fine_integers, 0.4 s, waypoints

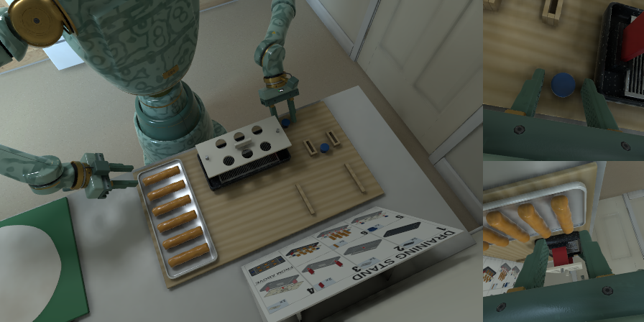R 354 -298 97, 24 68 -70, -94 33 0, 39. L 499 171 34, 60 -21 -77, -34 -94 0, 46. Base. Camera 843 -305 912, -34 28 -89, 68 73 -3
35391,-29785,9696,-14027,19767,5899,3871,49867,17071,3371,28116,-4901,10157,4560,0,0,0

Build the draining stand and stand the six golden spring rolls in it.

35394,-29804,9689,-14026,19767,5900,3871,49910,17060,3327,28142,-4889,10035,560,-4,-12,0
